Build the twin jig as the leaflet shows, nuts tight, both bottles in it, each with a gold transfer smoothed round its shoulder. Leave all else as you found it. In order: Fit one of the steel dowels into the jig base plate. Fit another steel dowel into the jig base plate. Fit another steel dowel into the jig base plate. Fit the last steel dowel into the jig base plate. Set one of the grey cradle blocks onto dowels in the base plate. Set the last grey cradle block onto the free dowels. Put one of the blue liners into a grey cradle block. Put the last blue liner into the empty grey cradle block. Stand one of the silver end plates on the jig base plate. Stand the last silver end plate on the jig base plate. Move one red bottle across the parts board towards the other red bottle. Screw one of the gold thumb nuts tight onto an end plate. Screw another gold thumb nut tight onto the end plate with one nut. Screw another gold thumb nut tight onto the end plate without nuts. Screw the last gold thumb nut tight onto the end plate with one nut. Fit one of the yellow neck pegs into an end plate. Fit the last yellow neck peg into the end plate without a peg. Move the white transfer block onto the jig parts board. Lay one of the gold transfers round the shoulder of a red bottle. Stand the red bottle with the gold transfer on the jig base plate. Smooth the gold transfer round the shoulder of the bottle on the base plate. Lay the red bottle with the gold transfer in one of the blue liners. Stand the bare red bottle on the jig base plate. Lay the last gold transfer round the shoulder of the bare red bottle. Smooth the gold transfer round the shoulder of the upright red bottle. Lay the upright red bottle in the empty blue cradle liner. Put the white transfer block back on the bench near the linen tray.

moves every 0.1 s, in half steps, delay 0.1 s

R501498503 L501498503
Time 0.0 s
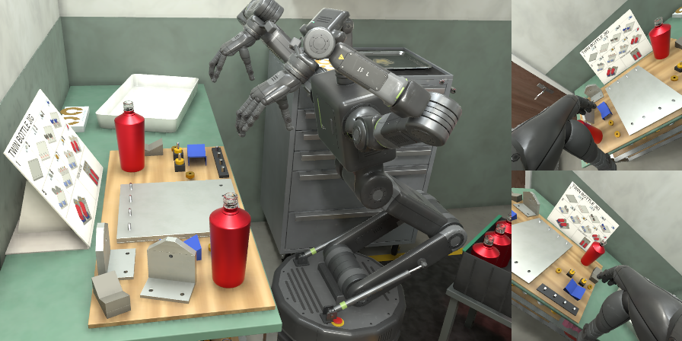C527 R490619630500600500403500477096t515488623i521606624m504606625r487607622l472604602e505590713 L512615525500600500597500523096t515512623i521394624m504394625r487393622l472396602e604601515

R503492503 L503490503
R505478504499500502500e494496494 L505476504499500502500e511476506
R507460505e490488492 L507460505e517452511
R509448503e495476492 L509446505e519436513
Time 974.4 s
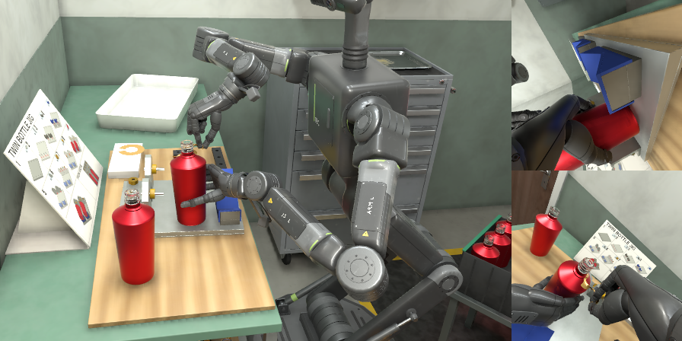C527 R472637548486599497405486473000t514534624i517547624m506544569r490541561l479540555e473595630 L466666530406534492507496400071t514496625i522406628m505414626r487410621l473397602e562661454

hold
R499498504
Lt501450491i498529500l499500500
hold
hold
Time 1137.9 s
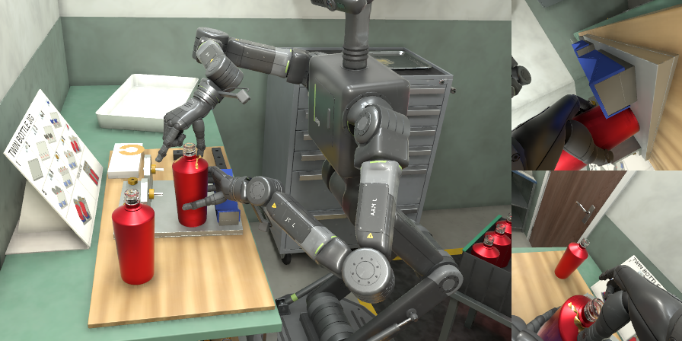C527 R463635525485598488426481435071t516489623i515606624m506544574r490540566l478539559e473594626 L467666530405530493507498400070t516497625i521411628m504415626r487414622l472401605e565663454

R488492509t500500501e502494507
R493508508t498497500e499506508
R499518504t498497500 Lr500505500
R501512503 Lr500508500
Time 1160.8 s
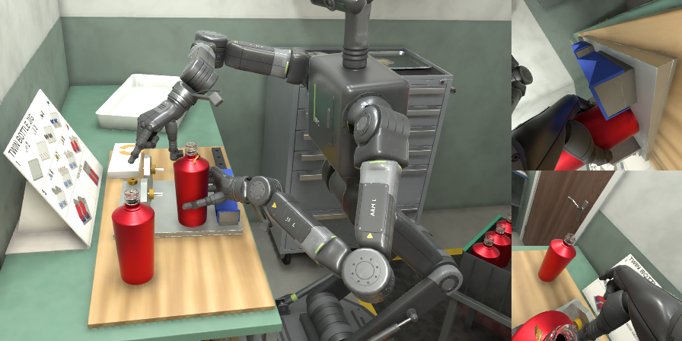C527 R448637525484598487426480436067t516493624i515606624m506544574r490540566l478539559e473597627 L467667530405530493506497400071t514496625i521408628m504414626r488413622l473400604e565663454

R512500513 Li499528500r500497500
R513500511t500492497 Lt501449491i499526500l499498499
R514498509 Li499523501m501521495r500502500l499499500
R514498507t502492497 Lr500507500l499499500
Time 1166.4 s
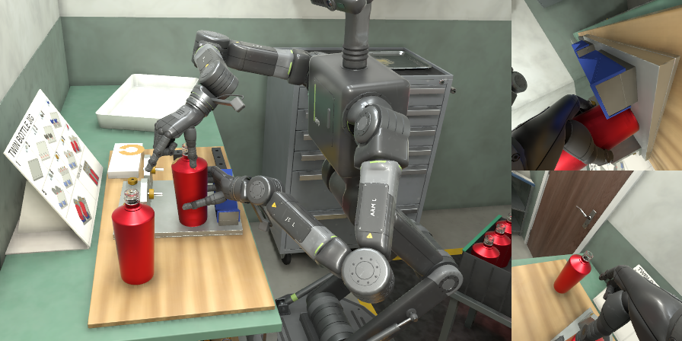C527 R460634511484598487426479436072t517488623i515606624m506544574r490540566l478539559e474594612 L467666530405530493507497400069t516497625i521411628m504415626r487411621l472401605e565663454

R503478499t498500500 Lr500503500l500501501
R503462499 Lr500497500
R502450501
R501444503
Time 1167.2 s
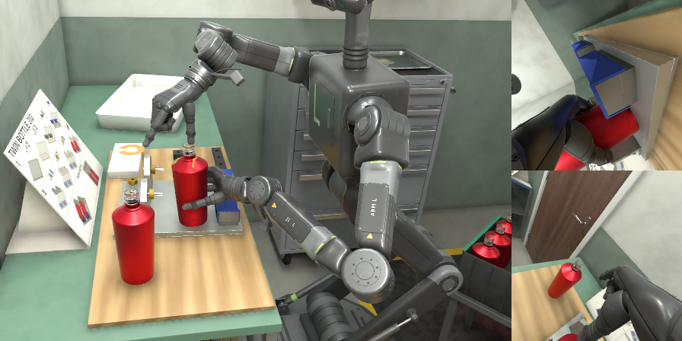C527 R457620514484598487426479436072t515488623i515606624m506544574r490540566l478539559e475587615 L467666530405530493507497400069t515497625i521411628m504414626r487413622l472400605e565663454

R468498552
R472500547 Lr501500500l499502501
R474498542 Lr500506500
R483496528
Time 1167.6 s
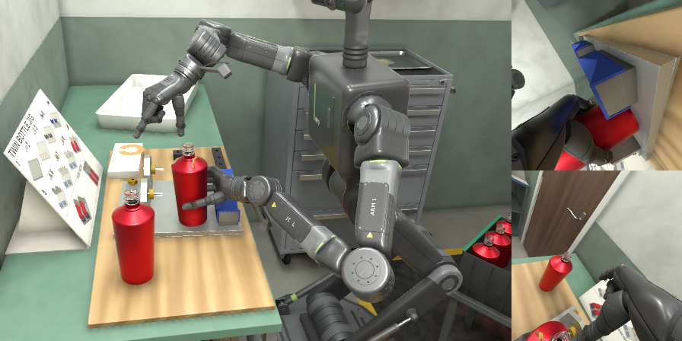C527 R450620524484598487426479436072t515488623i515606624m506544574r490540566l478539559e474589625 L467666530405530493507497400069t515497625i521410628m504414626r488412622l472400605e565662454

Lr500499500
R503498503 Lr500497500
hold
R504498501 Lr500504500
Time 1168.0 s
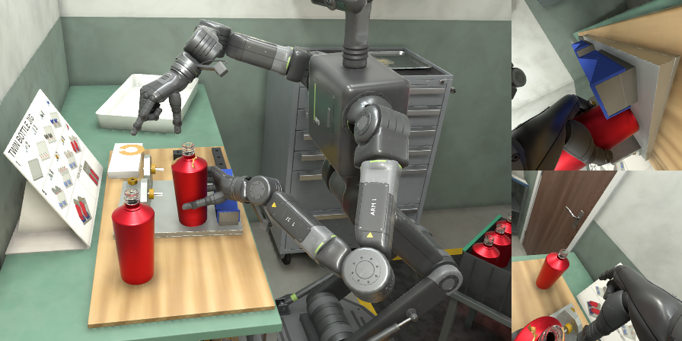C527 R450620525484598487426479436072t515488623i515606624m506544574r490540566l478539559e474589626 L467666530405530493507497400069t515497625i521410628m504414626r487411622l472400605e565662454

R512498491500494500500 Lr500508500
R525498477500488500500 Lr500503500
R535498468500484500500 Lr500497500
R539498463500482500500
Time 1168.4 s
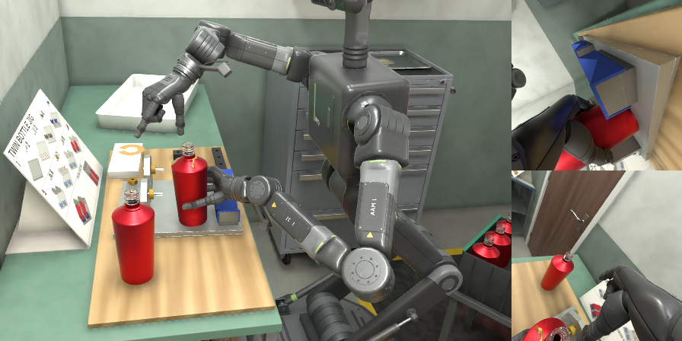C527 R454620521485598486431480431072t515488623i515606624m506544574r490540566l478539559e474589623 L467666530405530493507497400069t515497625i521410628m504414626r487412622l472400605e565662454

R539498463500482500500e501498473 Lr501500500
R539498463500482500500e503494475 Lr500507500
R538500465498482499500
R533504467498484499500 Lr500499500
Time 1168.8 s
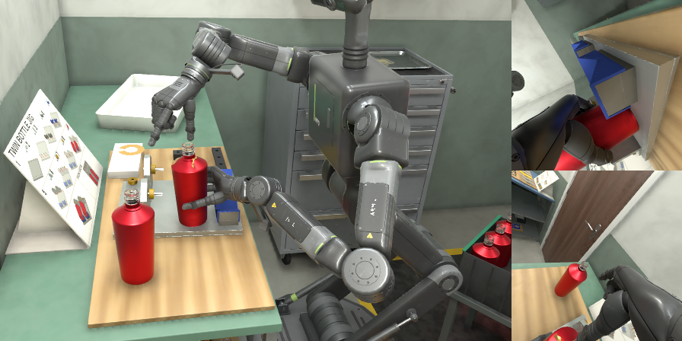C527 R462620512487598484441480422072t515488623i515606624m506544574r490540566l478539559e475589618 L467666530405530493507497400069t515497625i521411628m504414626r487413622l472400605e565663454

R523514478500488500500 Lr500496500
R511526493
R503532503 Lr500506500
R501530504
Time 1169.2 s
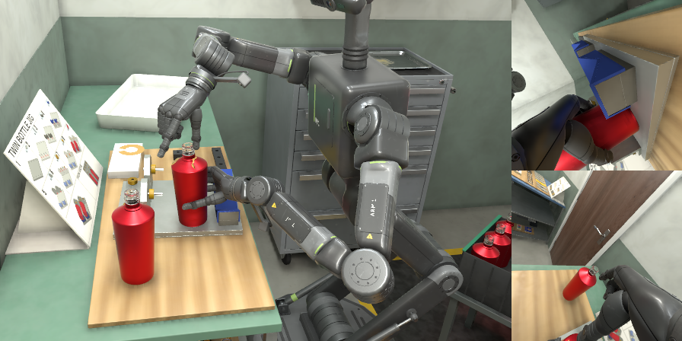C527 R465625509488598484445480419072t515488623i515606624m506544574r490540566l478539559e474592615 L467666530405530493507497400069t515497625i521410628m504414626r487412622l472400605e565663454

R501526504
R501522504 Lr500496500l499502501
R501518504
R501516504 Lt499449491r500499500
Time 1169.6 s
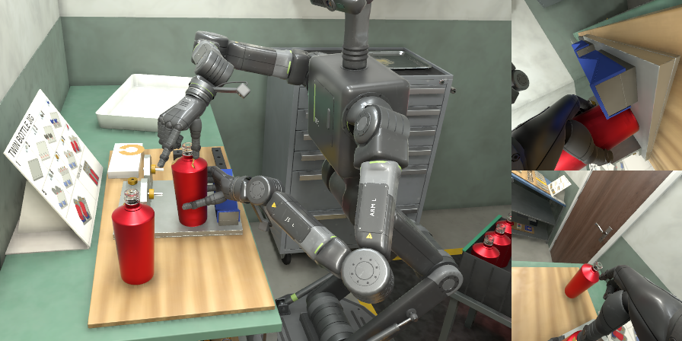C527 R464630509488598484445480419072t515488623i515606624m506544574r490540566l478539559e473595616 L467666530405530493507497400069t515497625i521410628m504414626r487411622l472401605e565663454

R501514503 Lr500507499
R501514503
R501508503 Lr500499500
Lr500496500
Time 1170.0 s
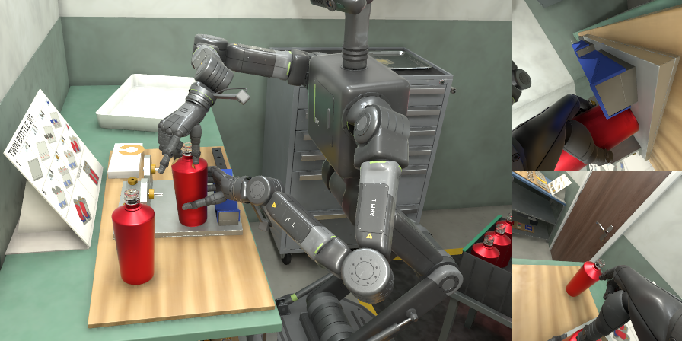C527 R464634510488598484445480419072t515488623i515606624m506544574r490540566l478539559e473597616 L467666530405530493507497400069t515497625i521410628m504414626r487413622l472401605e565663454

hold
Lr500504500
R501498503 Lr501508500
R501504503 Lr500505500
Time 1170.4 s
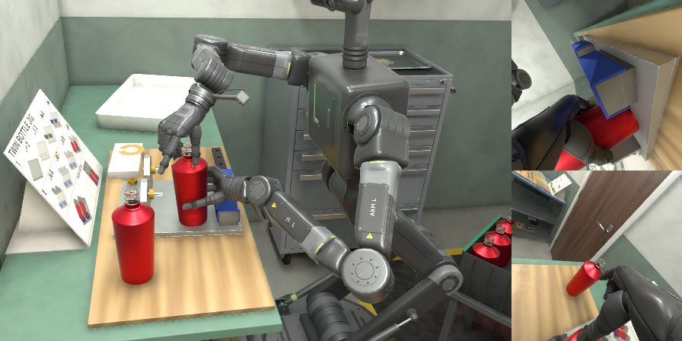C527 R464634510488598484445480419072t515488623i515606624m506544574r490540566l478539559e473597616 L467666530405530493507497400069t515497625i521410628m504414626r487413622l472401605e565663454

R501512503 Lr500497500
R501514503
R499510502
R497510501 Lr500506500
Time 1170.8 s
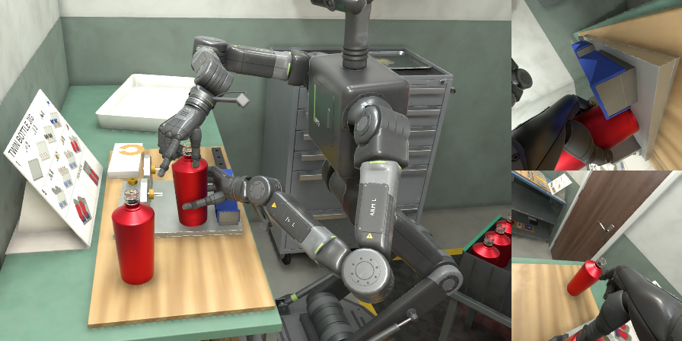C527 R464635509488598484445480419073t517487623i515606624m506544574r490540566l478539559e473598616 L467666530405530493507497400069t515497625i521410628m504414626r487410622l472400605e565663454

R496508501t498500500
R493506502t496501500 Lm501522494r500502500
R492504504 Lr500497500
R492504504t494502500e500498506
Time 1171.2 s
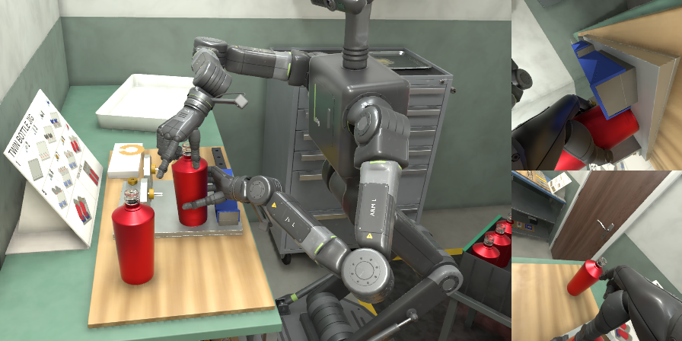C527 R463636509489598484444481419074t519486623i515606624m506544574r490540566l478539559e473599615 L467666530405530493507497400069t515497625i521410628m504414626r487412622l472400605e565663454

R492504504 Lr500502500
R492504504t493503500 Lr501507500
R492504504t492504501
R492504504497498503500t491505501 Lr500499500
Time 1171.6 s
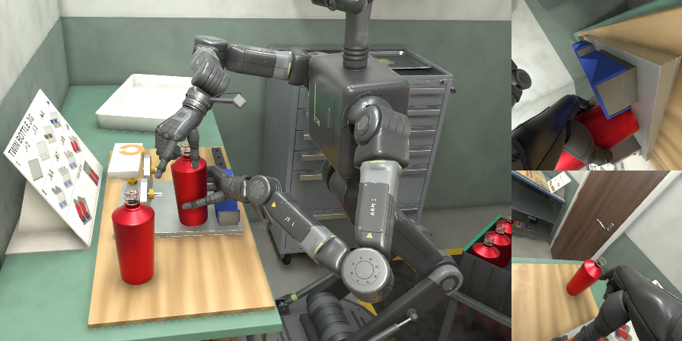C527 R463636509489598484444481419075t519485622i515606624m506544574r490540566l478539559e473598615 L467666530405530493507497400069t515497625i521410628m504414626r488413622l471400605e565662454

R492506504 Lr500497500
Rt490506501 Lr500499500
R494506506t490507501 Lr500507500l500501501
R494498504
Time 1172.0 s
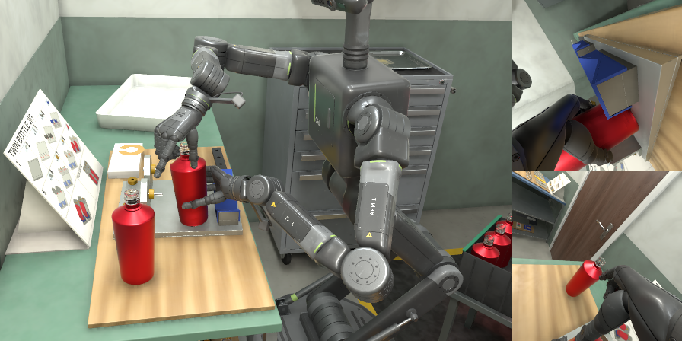C527 R462635509489598484444480419075t517485622i515606624m506544574r490540566l478539559e473598615 L467666530405530493506497400069t514497625i521410628m504414626r488412622l471400605e564662454

R495490502t490508501 Lr500503500
R497488501t493505500 Li499523501r500500499l499499499
Rt501499500
Rt506496500 Lt501450491i499525500r500501500l499497499
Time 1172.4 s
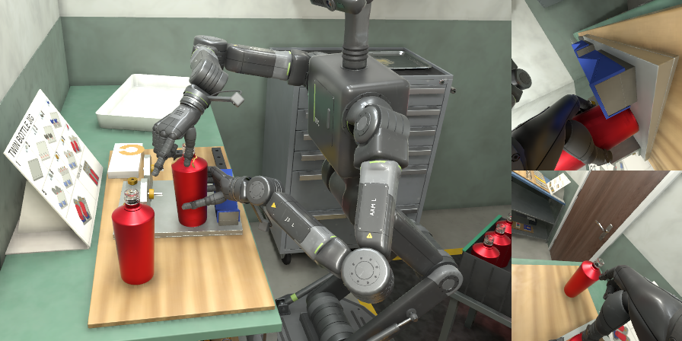C527 R461634509488598483445480419067t508493623i515606624m506544574r490540566l478539559e473598616 L467667530405530493507497400071t514496625i521408628m504414626r487412621l471400604e565662454

Rt507495500 Li499528500r500500501l500507504
Li499527500l500506503
R501494503 Li499523500r500503500l500499500
R502486501 Lm501521494r500507499l501501501
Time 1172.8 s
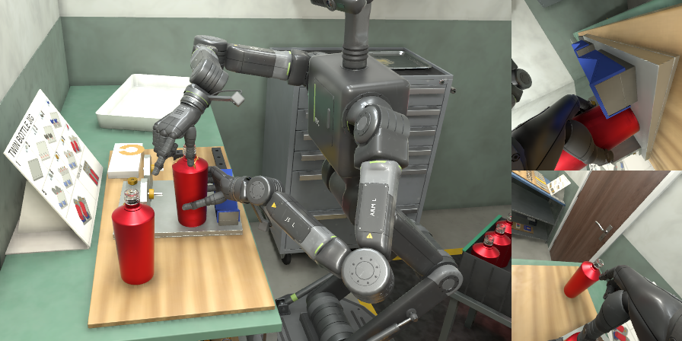C527 R461634509488598483445479419072t515488623i515606624m506544574r490540566l478539559e473598616 L467666530405530493507497400070t517497625i521410628m504415626r487412622l471400605e565663454

R503472499 Lr500502500l501502501
R504460499 Lt499449491r500497500l501501501
R504450499
R504446501 Lr501500500
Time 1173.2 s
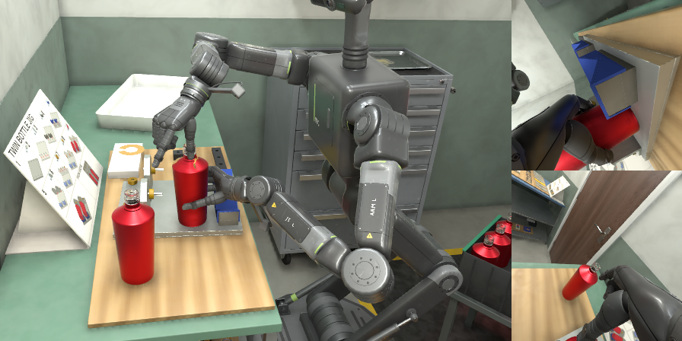C527 R462627508488598483445479419072t515488623i515606624m506544574r490540566l478539559e474594615 L467666530405530493507497400069t516497625i521410628m505414626r487411622l471399604e565663454

R497452508500504500500 Lr501506500l501502501
R485468524500510500500e504476512
R475482540500516500500e501484526 Lr500499500
R472490547500518500500e500490530 Lr500497500
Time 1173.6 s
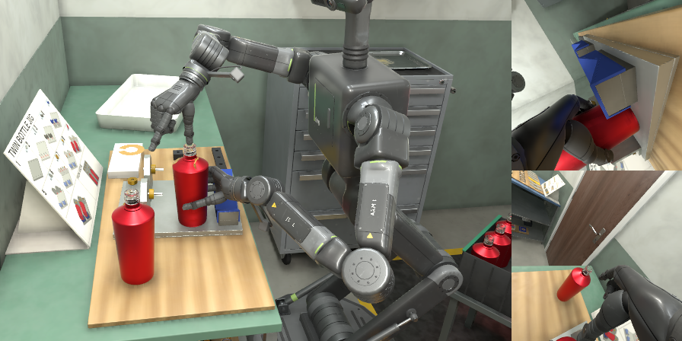C527 R459619512487598484440479423072t515488623i515606624m506544574r490540566l478539559e475589618 L467666530405530493507497400069t516497625i521410628m505414626r488413622l472399604e565662454

R472498547500520500500e499496532
R471498545500520500500e501494528 Lt499449491r500504500
R472498543500518500500 Lr500507500
R475496540500516500500 Lr500504500
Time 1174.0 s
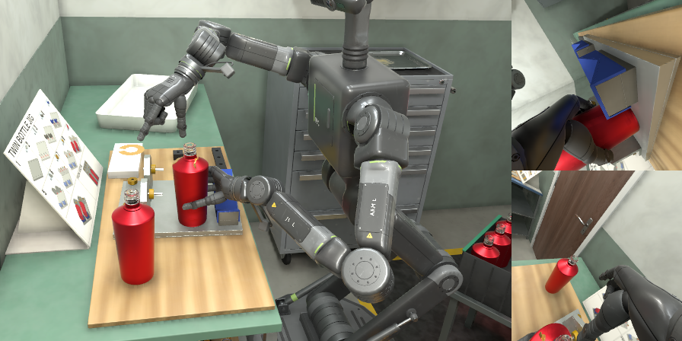C527 R452619521485598486430479432072t515488623i515606624m506544574r490540566l478539559e474589624 L467666530405530493507497400069t516497625i521410628m505414626r488413622l472399604e565662454

R483498530500512500500 Lr500497500
R494498517
Lr500499500
Lr500507499
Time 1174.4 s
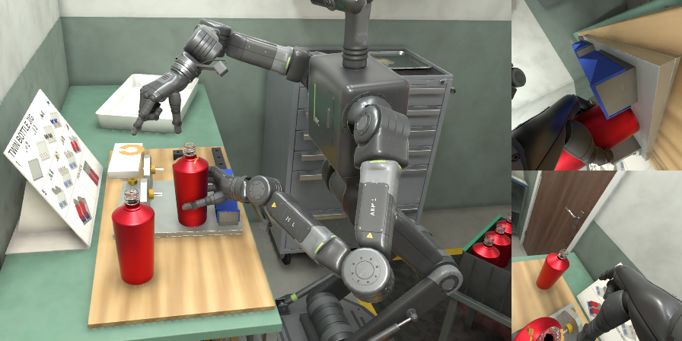C527 R450619525484598486426479436072t515488623i515606624m506544574r490540566l478539559e474589626 L467666530405530493507497400069t516497625i521410628m505414626r488411622l472399604e565662454

hold
R509498503 Lr500498500
R526496505
R542496509
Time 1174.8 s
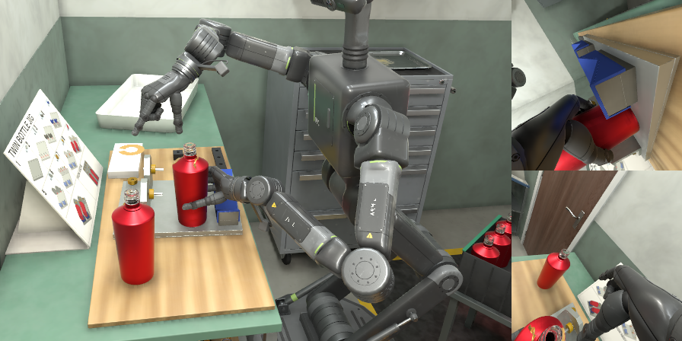C527 R452619525484598487426479436072t515488623i515606624m506544574r490540566l478539559e474588627 L467666530405530493507497400069t516497625i521410628m505414626r488411622l472399604e565662454

R550500510 Lr500504500
R542508509 Lr500507500
R526518505 Lt498449491r500502500
R512526502 Lr500497500
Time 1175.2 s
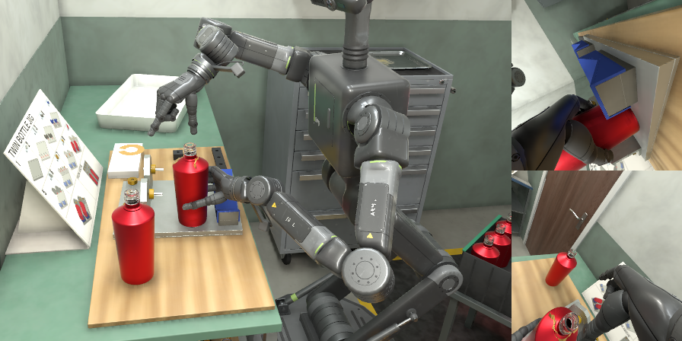C527 R460621527484598486426479436072t515488623i515606624m506544574r490540566l478539559e474589628 L467666530405530493507497400069t516497625i521410628m505414626r488413622l472399604e565662454

R504530499e498508499
R500528500 Lr500501500
R502522501 Lr500507500
R501520503
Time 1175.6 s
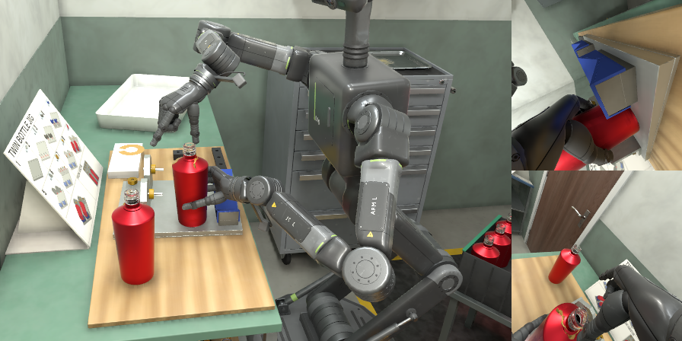C527 R460628526484598487426479436072t515488623i515606624m506544574r490540566l478539559e474591627 L467666530405530493507497400069t516497625i521410628m505414626r488413622l472399604e565662454

R502514501 Lt499449491r500497500
R501514503
R502514501
R501512503 Lr500507500
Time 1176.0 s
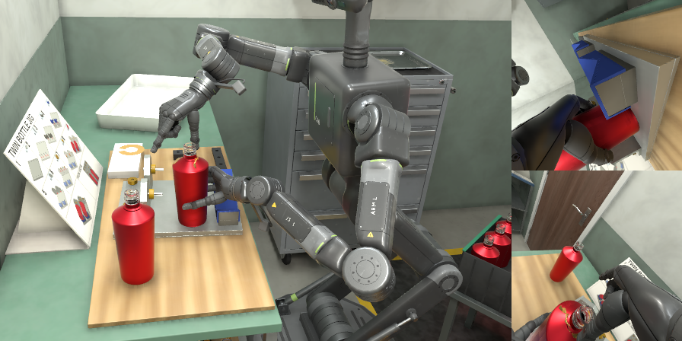C527 R460631526484598487426479436072t515488623i515606624m506544574r490540566l478539559e473593627 L467666530405530493507497400069t516497625i521410628m505414626r488410622l472399604e565662454

hold
Lr500503500l501503501
Lr500496500
hold
Lr500500499l500504502
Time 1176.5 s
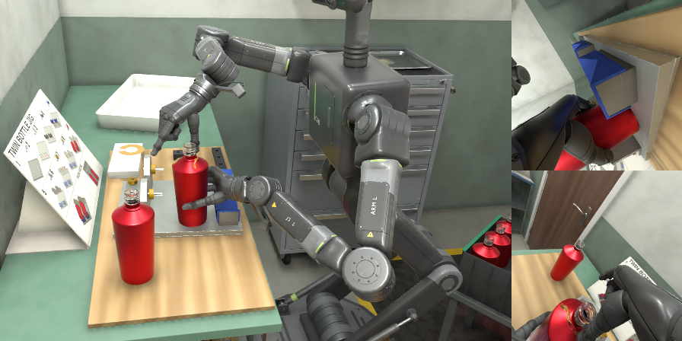C527 R460632526484598487426479436073t515487623i515606624m506544574r490540566l478539559e473593627 L467666530405530493507497400069t516497625i521410628m505414626r487411622l472400605e565662454

R500502500 Lr500507499
R500508500
R502510501 Lr500497500l501503501
R501508503
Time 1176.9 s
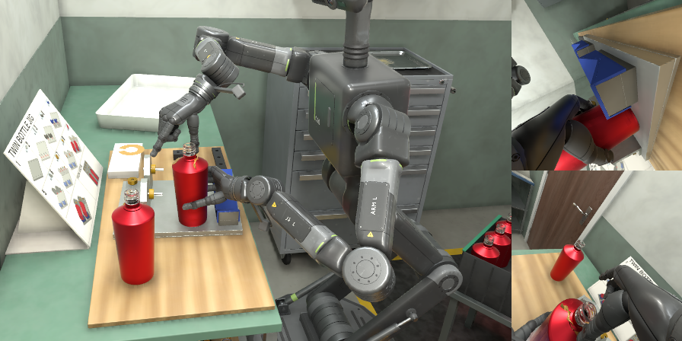C527 R460633526484598487426479436073t515487623i515606624m506544574r490540566l478539559e473594627 L467666530405530493507497400069t516497625i521411628m504415626r487414621l472401605e565662454

R501506503
R502504505 Lr500504500
Lr500507500l501503502
R502502505 Lt497449491r500503500
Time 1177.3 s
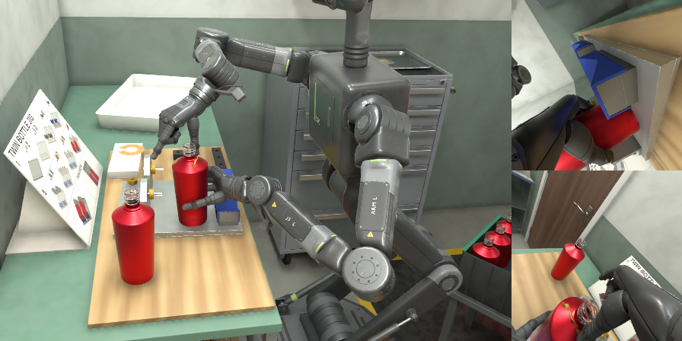C527 R460634526485598487426480436073t515487623i515606624m506544574r490540566l478539559e473595627 L467666530405530493507497400069t517497625i521411628m504415626r487413621l472401605e565662454

R502502505t500502501 Lr500497500l501502501
R502502507 Ll500499500
R502502505
R502504505 Lr500504500l500502501
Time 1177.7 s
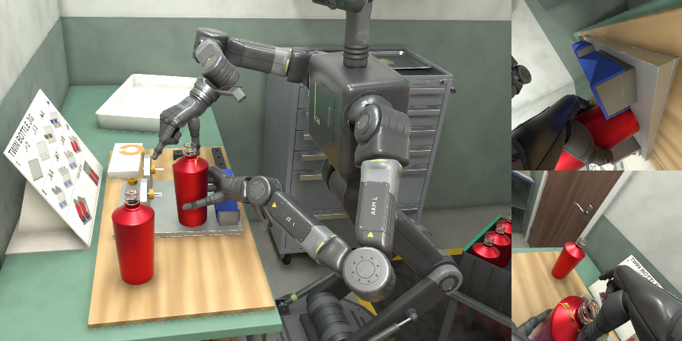C527 R460635527485598487426480436073t515487623i515606624m506544574r490540566l478539559e473595628 L467667530405530493507497400069t515497625i521410628m505414626r487411621l473399604e565662454

Rt500502501
Lt499449491r500502500l500503502
Lr500497500
R500504500
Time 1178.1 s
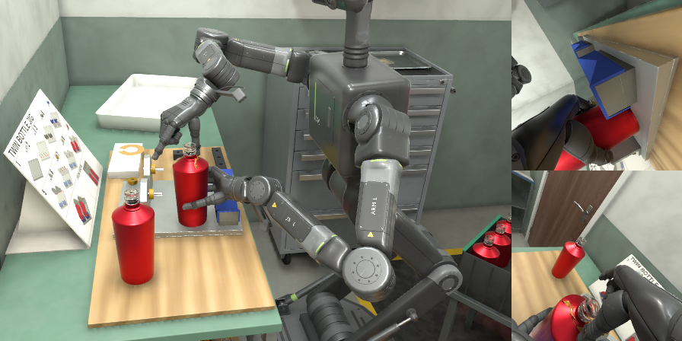C527 R460635527485598487426480436073t515487623i515606624m506544574r490540566l478539559e473595628 L467667530405530493507497400069t515497625i521410628m505414626r487411621l473400605e565662454

Lr500501500l499501500
R502502501t501503501 Lr500506500l499500500
R501502503499500502500t501504501 Ll499499499
Lt500449491r500498500l499508504
Ll499499499
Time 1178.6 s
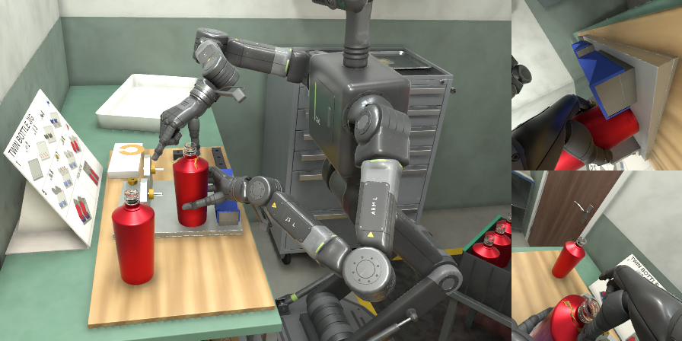C527 R460635527485598487426480436073t515487622i515606624m506544574r490540566l478539559e473595628 L467667530405530493507497400069t515497625i521410628m505414626r487413621l472400604e565662454

Rt501504501 Ll500507503
Rt501504501 Lt500449491r500504500l501503501
Lr500507500l501504502
Lr500503500l501504502
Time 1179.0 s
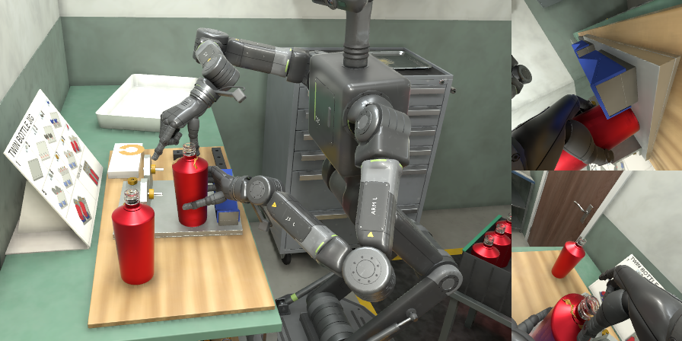C527 R460635527485598487426480436072t515488622i515606624m506544574r490540566l478539559e473595628 L467666530405530493507497400069t517497625i521411628m505415626r487413621l472401605e565662454

Rt500501500 Lr500497500l501503501
Rt500499499
Rt500496498
R502496501t500497499 Lt497449491m500521495r500504500
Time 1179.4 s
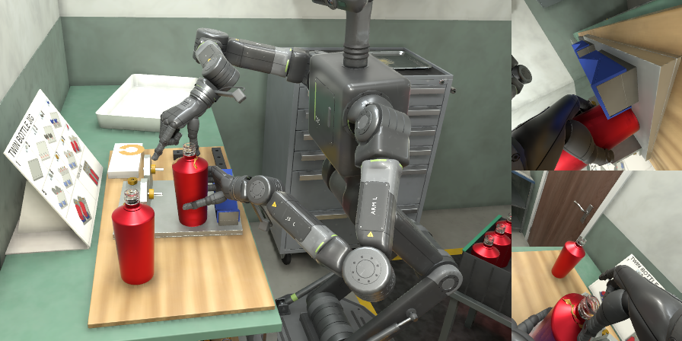C527 R460636527485598487426480436074t515486621i515606624m506544574r490540566l478539559e473596628 L467666530405530493507497400069t517497625i521411628m505415626r487411622l472401605e565662454

R504488501 Lr500506500
R503482503 Lr500502500
R503482503t500502502 Lr500497500
Rt500503502
